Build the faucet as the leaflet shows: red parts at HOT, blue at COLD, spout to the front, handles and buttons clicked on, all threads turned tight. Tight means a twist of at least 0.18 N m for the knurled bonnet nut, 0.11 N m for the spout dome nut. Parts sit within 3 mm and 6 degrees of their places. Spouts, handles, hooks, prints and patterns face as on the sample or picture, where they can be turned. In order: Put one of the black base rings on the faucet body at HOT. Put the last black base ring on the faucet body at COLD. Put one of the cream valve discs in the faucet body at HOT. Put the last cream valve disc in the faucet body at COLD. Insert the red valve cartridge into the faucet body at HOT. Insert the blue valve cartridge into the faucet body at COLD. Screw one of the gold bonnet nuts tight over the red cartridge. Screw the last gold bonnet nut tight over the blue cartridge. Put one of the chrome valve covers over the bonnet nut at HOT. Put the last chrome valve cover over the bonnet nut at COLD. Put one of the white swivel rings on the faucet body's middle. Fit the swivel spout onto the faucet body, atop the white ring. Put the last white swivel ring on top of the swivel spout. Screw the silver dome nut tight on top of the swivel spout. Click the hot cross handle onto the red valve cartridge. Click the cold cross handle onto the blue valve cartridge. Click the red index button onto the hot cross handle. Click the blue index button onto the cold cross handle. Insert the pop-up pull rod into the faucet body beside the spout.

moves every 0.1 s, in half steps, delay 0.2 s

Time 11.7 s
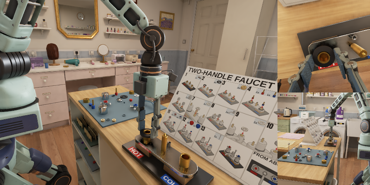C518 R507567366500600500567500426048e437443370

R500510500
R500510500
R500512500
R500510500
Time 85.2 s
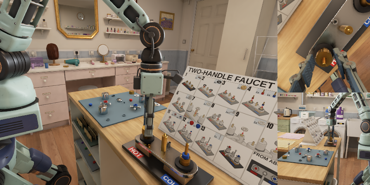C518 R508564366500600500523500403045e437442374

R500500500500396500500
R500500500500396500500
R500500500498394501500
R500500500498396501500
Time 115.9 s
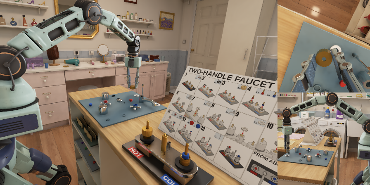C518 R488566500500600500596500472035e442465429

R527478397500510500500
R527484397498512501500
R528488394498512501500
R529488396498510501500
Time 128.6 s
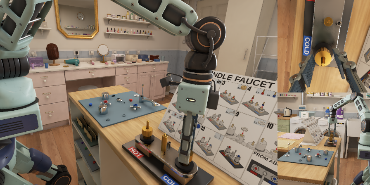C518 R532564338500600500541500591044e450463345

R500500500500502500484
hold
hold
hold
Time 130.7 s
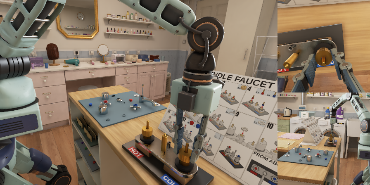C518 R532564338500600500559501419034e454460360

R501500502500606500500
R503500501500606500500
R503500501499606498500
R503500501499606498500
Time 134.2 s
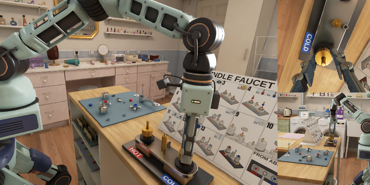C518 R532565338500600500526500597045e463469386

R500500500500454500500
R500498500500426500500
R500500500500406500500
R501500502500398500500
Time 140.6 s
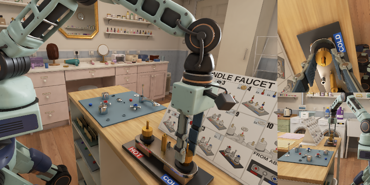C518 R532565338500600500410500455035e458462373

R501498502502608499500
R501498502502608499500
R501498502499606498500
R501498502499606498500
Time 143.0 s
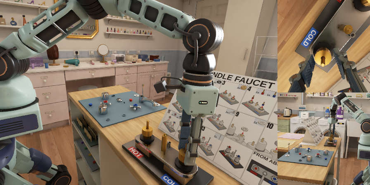C518 R532565338500600500477500597045e462467383

R500500500500396500500
R500500500500396500500
R499500498501394502500
R500498500498396501500
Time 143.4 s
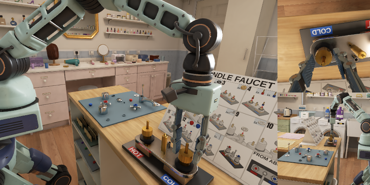C518 R532565338500600500414500552045e460464378

R500500500500398500500
R500500500500396500500
R500500500500396500500
R499500503500396500500
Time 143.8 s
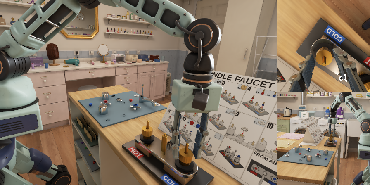C518 R532565338500600500403500475045e458462372

R500500500500394500500
R501500497498396501500
R500500500498396501500
R500500500500396500500
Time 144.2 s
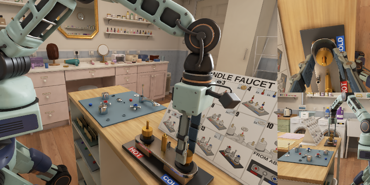C518 R532565338500600500450500413045e456461367

R500500500500396500500
R500500500500396500500
R500500500499396503500
R499500498498396501500
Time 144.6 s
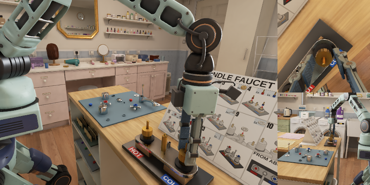C518 R532565338500600500527500404045e454460361

R500500500500396500500
R500500500500396500500
R500502500500394500500
R500500500500396500500
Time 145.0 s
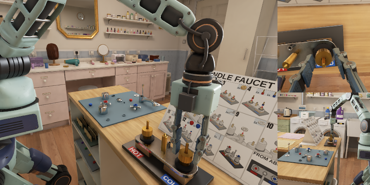C518 R532565338500600500587500452045e453460356

R500500500500396500500
R500500500498394501500
R500500500498396501500
R500500500500400500500
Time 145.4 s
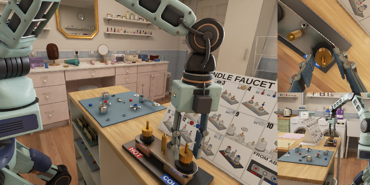C518 R532565338500600500596500529045e452461350

R500502500501420502500
R500502500501444502500
R500500500500472500500
hold
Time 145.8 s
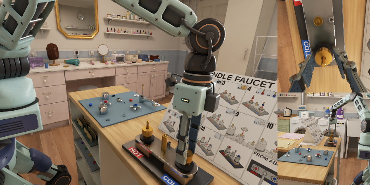C518 R532565338500600500557500582045e451463346

hold
R501500502500500500484
hold
R500500500
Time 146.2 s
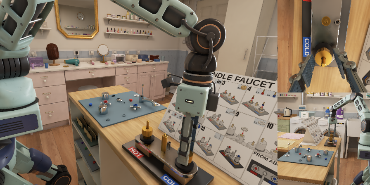C518 R532565338500600500550500586045e451463346

hold
hold
hold
R501500502500504500492
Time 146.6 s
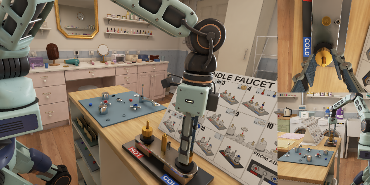C518 R532565338500600500550500586035e451463346

R501500502500526500500
R501500502500554500500
R501500502500578500500
R501500502502592499500
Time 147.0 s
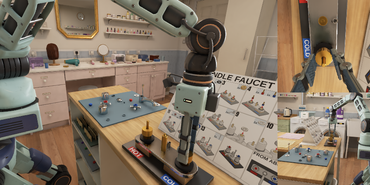C518 R532565338500600500567500574035e451462347

R501500502501600497500
R501500502499602498500
R501500502500600500500
R501500502502600499500
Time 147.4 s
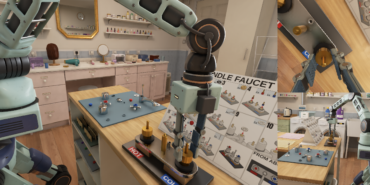C518 R532565338500600500599500511035e452461353

R501500502501600497500
R501500502499600498500
R501500502499598498500
R501500502499596498500
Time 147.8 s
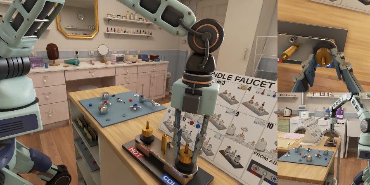C518 R532565338500600500579500439035e454460358

R501500502499588498500
R501500502499578498500
R503500501499562498500
R503500501500550500500
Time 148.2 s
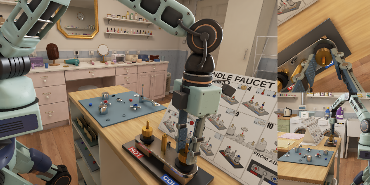C518 R532565338500600500524500403034e455460363

R503500501500546500500
R503500501499546498500
R501500502499546498500
R501500502500548500500
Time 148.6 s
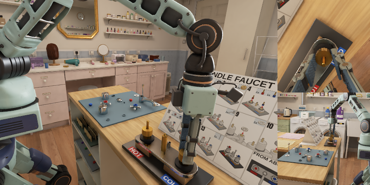C518 R532565338500600500489500401035e456461365

R498500501500550500500
R499500503500548500500
R499500503502548499500
R501500502502546499500
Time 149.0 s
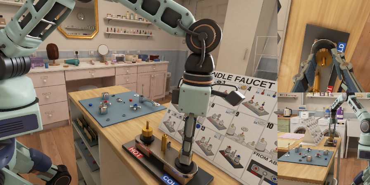C518 R532565338500600500455500411035e457461368

R499500503500528500500
R499500503500512500500
hold
hold
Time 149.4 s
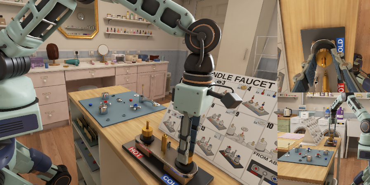C518 R532565338500600500438500422035e457461369

R499500503501504502510
hold
R499500503500502500500
R499500498
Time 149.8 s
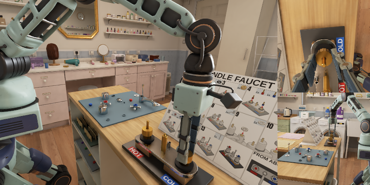C518 R532565339500600500437500423044e457461369

R499498498
R499492498
R499482498
R500472500
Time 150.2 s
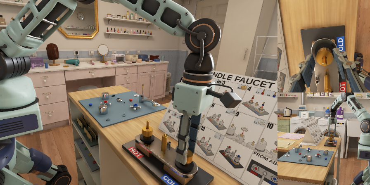C518 R532564338500600500436500423045e457461369

R500462500
R500452500
R491450511500498500513
R471458536
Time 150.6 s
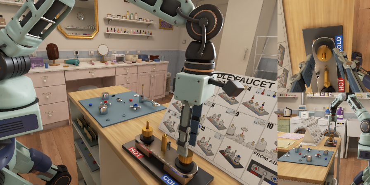C518 R532556338500600500436500423045e455458370

R457470554500492500500
R457486551501476502500
R455498552501466502500
R449504564501464502500
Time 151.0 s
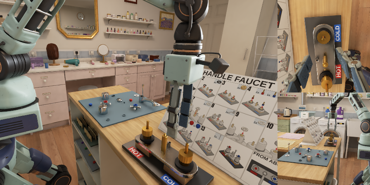C518 R524549348500600500444500417058e446449374

R438504576500462500500
R432506582500462500500
R432508582501462502500
R436510580501462502500
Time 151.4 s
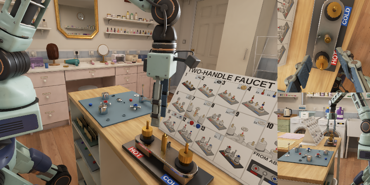C518 R511550363501600500469500405058e434440379

R435510578499464503500
R434510581499468503500
R432514585501468502500
R431518583501466502500
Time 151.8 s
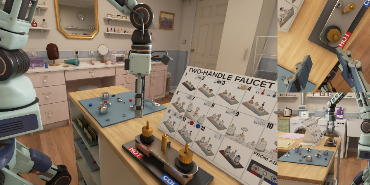C518 R497553381500600500496500400058e423435383

R433516579500466500500
R436516577501466502500
R435518578501466502500
R435522583501466502500
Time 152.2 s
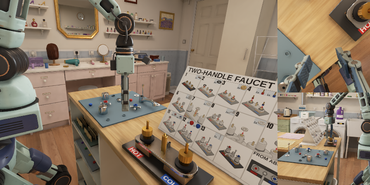C518 R482556398500600499522499402058e413432386

R432524585501466502500
R432526585501466502500
R431528583501464502500
R433528579503466501500
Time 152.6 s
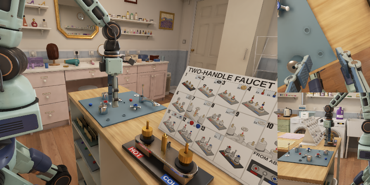C518 R467562416500600499547499412058e409431389

R446526566503472501500
R464524544500482500500
R483518521500490500500
hold
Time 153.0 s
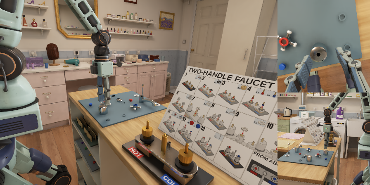C518 R455567430501600499564499423058e409431393

hold
hold
R501500502
R501506502
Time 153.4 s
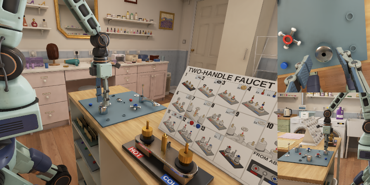C518 R454568431500600500566500424058e410432394

R501516502
R500526500
R500532500
R500532500
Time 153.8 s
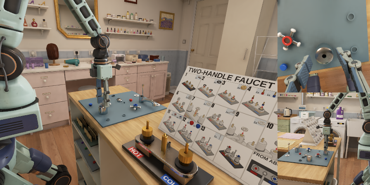C518 R454572431500600500565500424058e412433395

R500524500
R500514500
hold
hold
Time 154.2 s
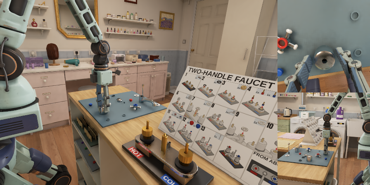C518 R454577431500600500565500424058e416435398

hold
R501500497
R499500496500500500480
hold
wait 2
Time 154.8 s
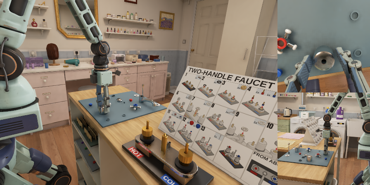C518 R454577431500600500565500424053e416434398

hold
hold
R500498500
R500494500501500502490
R500486500
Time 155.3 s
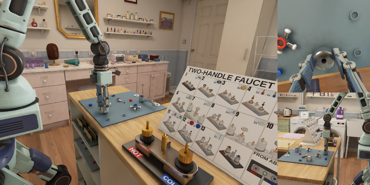C518 R454577431500600500565500424044e416434398

R501476502500500500500
R503466498
R515456480
R532450459
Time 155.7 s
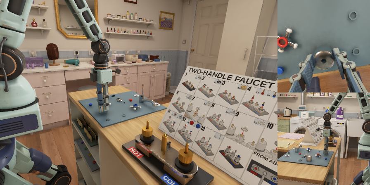C518 R454573431500600500565500424043e413433395

R551450436
R562456424
R568462418
R569466417
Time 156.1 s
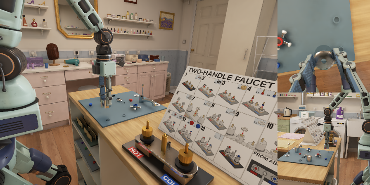C518 R463563420500600501565501424043e408431388

R571468416
R570468414
R568470415
R568470415
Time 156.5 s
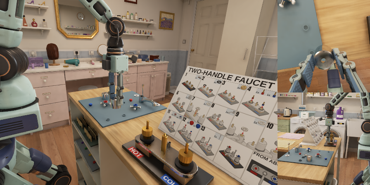C518 R478555402499600501565501424043e412431384

R569474417
R573478415
R571482416e548518475
R568488418
